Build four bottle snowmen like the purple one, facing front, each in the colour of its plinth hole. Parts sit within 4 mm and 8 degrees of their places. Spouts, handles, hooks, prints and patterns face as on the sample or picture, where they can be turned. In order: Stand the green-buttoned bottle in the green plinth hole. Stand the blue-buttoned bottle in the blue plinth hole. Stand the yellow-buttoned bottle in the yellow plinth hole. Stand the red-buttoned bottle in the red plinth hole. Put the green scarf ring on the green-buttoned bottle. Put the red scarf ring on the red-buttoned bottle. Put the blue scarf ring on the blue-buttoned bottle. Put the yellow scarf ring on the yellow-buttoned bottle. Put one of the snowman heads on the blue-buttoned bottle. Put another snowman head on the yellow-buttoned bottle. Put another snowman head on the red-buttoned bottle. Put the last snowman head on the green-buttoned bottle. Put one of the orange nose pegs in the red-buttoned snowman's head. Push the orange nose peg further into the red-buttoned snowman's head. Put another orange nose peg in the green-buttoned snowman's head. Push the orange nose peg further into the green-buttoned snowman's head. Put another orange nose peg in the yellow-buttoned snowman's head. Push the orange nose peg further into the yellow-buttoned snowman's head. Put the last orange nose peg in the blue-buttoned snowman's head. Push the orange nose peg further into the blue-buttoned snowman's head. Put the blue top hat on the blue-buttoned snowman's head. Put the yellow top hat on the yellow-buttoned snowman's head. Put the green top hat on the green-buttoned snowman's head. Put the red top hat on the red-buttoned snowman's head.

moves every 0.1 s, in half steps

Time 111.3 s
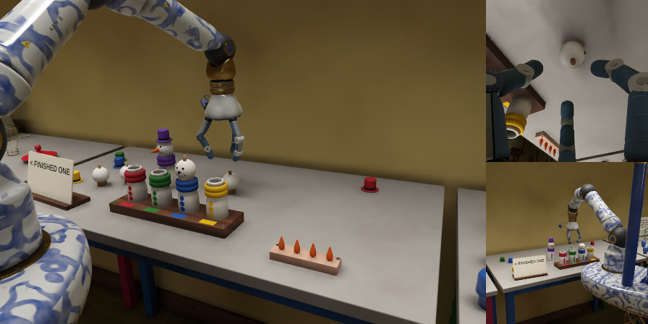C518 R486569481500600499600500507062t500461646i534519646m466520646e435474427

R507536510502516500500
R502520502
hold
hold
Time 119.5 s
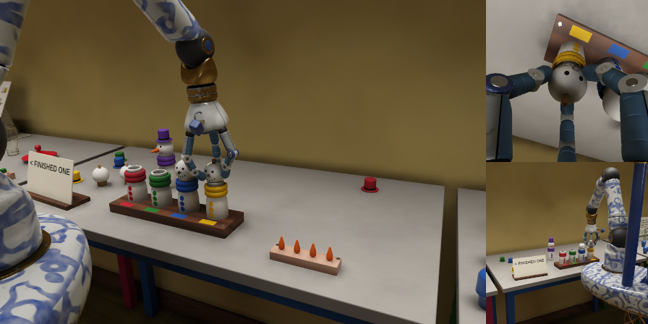C518 R482566439508600500418507557039t500473646i524514646m476514646e435450394

R500502500
Rm527487486
hold
Rt500514494i479489490m521490490
Rt500505499i492496498m507496498
Rt500499500i500501500m499500500
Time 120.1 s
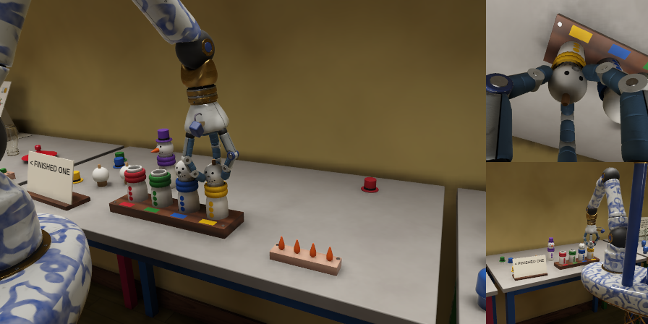C518 R482566439508600500418507557040t500473646i525514646m476515646e436450394

Rt500499500i501501500m499500500
Rt500498500i501501500m499501500
Rt500498500i501501500m499501500
R498496500t500494500i505502500m495503500
R496474502t500491500i508504500m492504500
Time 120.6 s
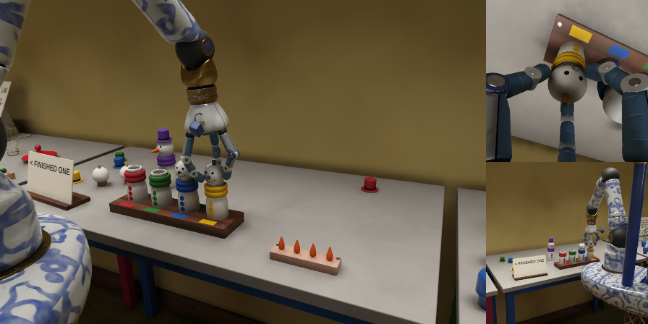C518 R482566439508600500418507557048t500469646i527516647m472517646e435450393

R489450509500504500500m494503500
R464442525502516500500i504502500
R439446544502532502500i501501500
R424462555504546502500
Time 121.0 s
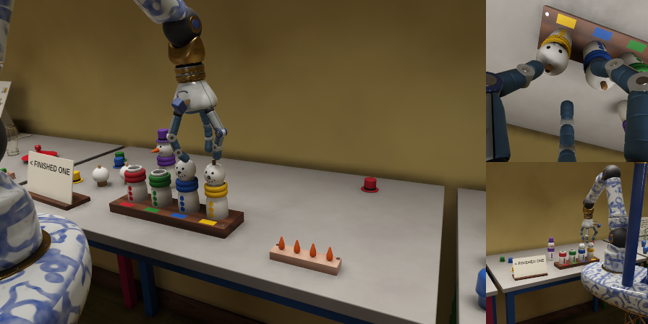C518 R474554445508600500426506567062t500462646i534519647m466520647e429447390

R420482560504554502500
R420494558504560504500
R424500555504566504500
R427504553506570502500
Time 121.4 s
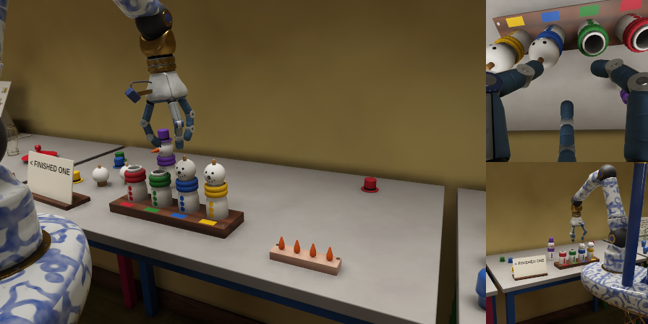C518 R457552458507600499463503593062t500462646i534519647m466520647e423447395

R429506551506570502500
R431510549504570504500
R433510549504570504500
R435512548506572502500
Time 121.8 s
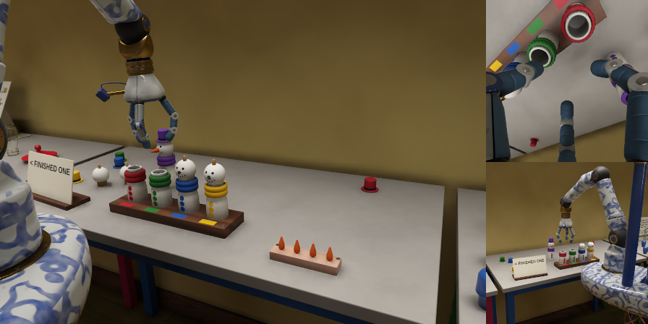C518 R441554469505600499516500599062t500462646i534519647m466520647e418450402

R435512546506572502500
R435512546504572504500
R435514548504572504500
R433516549504570502500
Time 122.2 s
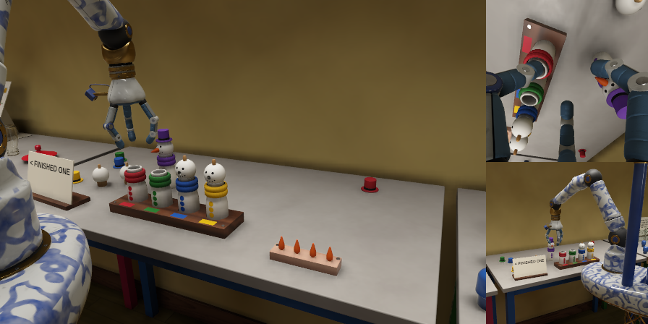C518 R427557479503600499565498576062t500462646i534519647m466520647e412454410

R431516549504570502500
R431518551504570502500
R427522551502568504500
R423528553502564504500
